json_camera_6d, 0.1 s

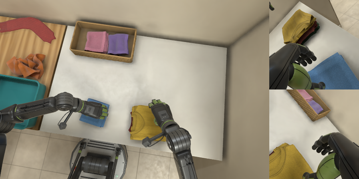R 90 117 701, -7 21 97, -26 -95 19, 60, tips 15 9 124, 21 84 125, 4 85 125, -12 85 122, -28 87 110. L -203 134 812, -1 19 98, -95 -29 5, 56, tips 15 -11 124, 21 -82 125, 4 -82 125, -12 -83 122, -27 -85 109. Base. Camera 897, 0 -19 -98
{"right": {"position": [0.090, 0.117, 0.701], "rotation": [-0.964, 0.237, -0.118, -0.256, -0.948, 0.190], "gripper": 0.060, "thumb": [0.015, 0.009, 0.124], "index": [0.021, 0.084, 0.125], "middle": [0.004, 0.085, 0.125], "ring": [-0.012, 0.085, 0.122], "little": [-0.028, 0.087, 0.110]}, "left": {"position": [-0.203, 0.134, 0.812], "rotation": [-0.297, 0.937, -0.182, -0.955, -0.293, 0.049], "gripper": 0.056, "thumb": [0.015, -0.011, 0.124], "index": [0.021, -0.082, 0.125], "middle": [0.004, -0.082, 0.125], "ring": [-0.012, -0.083, 0.122], "little": [-0.027, -0.085, 0.109]}, "base": [0.000, 0.000, 0.000]}

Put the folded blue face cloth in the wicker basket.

{"right": {"position": [0.090, 0.117, 0.701], "rotation": [-0.964, 0.236, -0.118, -0.256, -0.948, 0.190], "gripper": 0.060, "thumb": [0.015, 0.009, 0.124], "index": [0.021, 0.084, 0.125], "middle": [0.004, 0.085, 0.126], "ring": [-0.013, 0.084, 0.121], "little": [-0.028, 0.087, 0.110]}, "left": {"position": [-0.222, 0.129, 0.817], "rotation": [-0.298, 0.936, -0.187, -0.955, -0.293, 0.055], "gripper": 0.056, "thumb": [0.015, -0.011, 0.124], "index": [0.021, -0.082, 0.125], "middle": [0.004, -0.082, 0.125], "ring": [-0.012, -0.083, 0.122], "little": [-0.027, -0.085, 0.109]}, "base": [0.000, 0.000, 0.000]}
